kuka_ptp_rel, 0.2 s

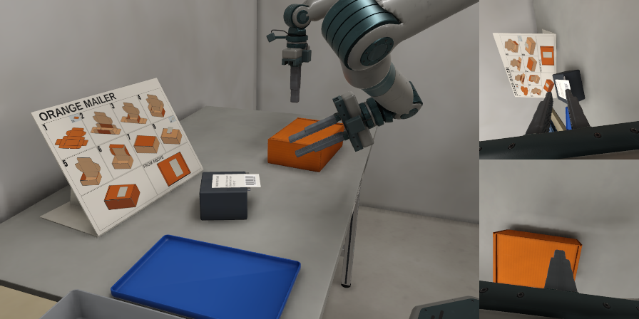R joints 81 10 -106 58 92 -71 46, 728 -60 944, 0 0 -100, 6 -100 0, 0. L joints 63 42 -124 122 -9 -106 39, 546 327 934, 80 41 -44, -41 -16 -90, 28. Torso joints 878. Base. Camera 151 1242 1292, 48 -79 -37, -86 -52 -1

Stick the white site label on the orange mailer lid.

R: PTP_REL {A1 -0.01, A2 -0.01, A3 0.02, A4 -0.10, A5 0.04, A6 -0.02, A7 -0.11}
R: GRIP(0.5)
L: PTP_REL {A1 -8.08, A2 -1.61, A3 5.54, A4 -9.69, A5 -7.50, A6 -1.10, A7 1.12}
